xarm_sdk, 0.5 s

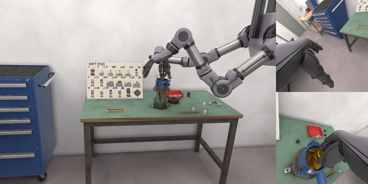R 613 -363 264, 0 0 -100, -40 -92 0, 21, tips 14 29 124, 22 65 125, 5 64 125, -12 43 55, -28 40 51. L 590 285 412, 0 0 -100, -100 0 0, 96, tips 15 12 123, 26 -105 124, 5 -106 125, -16 -106 122, -40 -102 103. Base. Camera 493 1326 653, 17 -94 -30, -98 -19 4
right.set_servo_cartesian([612.6, -363.4, 263.8, 180.0, -0.2, -23.8])
right.set_gripper_position(182)
right.move_thumb(14.2, 28.7, 124.1)
right.move_index(22.0, 64.6, 124.7)
right.move_middle(5.0, 64.0, 124.6)
right.move_ring(-11.8, 42.7, 55.4)
right.move_little(-27.8, 40.4, 50.9)
left.set_servo_cartesian([589.5, 285.3, 412.2, 180.0, 0.0, -90.0])
left.set_gripper_position(850)
left.move_thumb(15.0, 12.0, 123.1)
left.move_index(25.9, -105.5, 124.4)
left.move_middle(5.0, -106.2, 125.3)
left.move_ring(-16.1, -106.3, 121.7)
left.move_little(-39.7, -102.0, 103.2)
base.move(0.0, 0.0, 0.0)

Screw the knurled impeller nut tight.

right.set_servo_cartesian([612.5, -362.4, 263.4, 180.2, -0.1, 22.7])
right.set_gripper_position(231)
right.move_thumb(14.4, 25.7, 124.4)
right.move_index(22.1, 66.7, 124.9)
right.move_middle(5.0, 67.6, 124.9)
right.move_ring(-11.5, 41.9, 56.0)
right.move_little(-27.6, 40.5, 50.9)
left.set_servo_cartesian([589.8, 285.1, 412.4, 180.0, 0.0, -90.0])
left.move_index(25.9, -105.4, 124.4)
base.move(0.1, 0.0, 0.0)
